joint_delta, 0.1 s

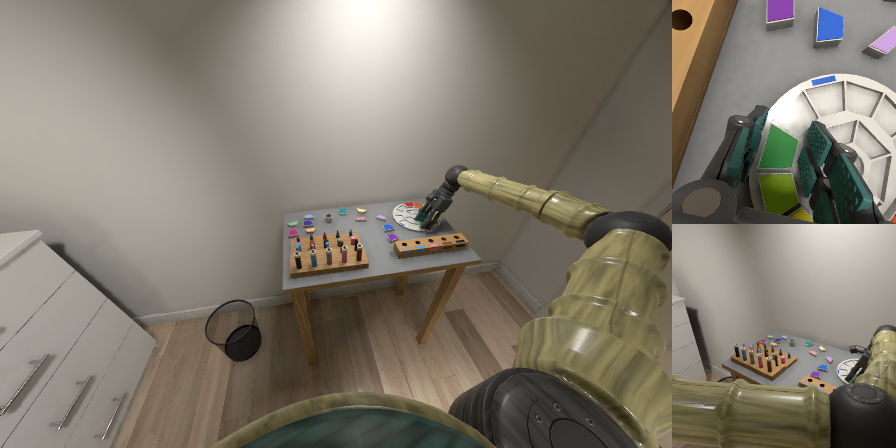R joints 94 82 75 77 -65 -76 97, 670 -748 41, 10 37 -92, 96 -29 -1, 44. Torso joints 606. Camera 128 -64 668, 71 -33 -63, -43 -90 -2

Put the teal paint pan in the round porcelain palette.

R506502501502498493503496
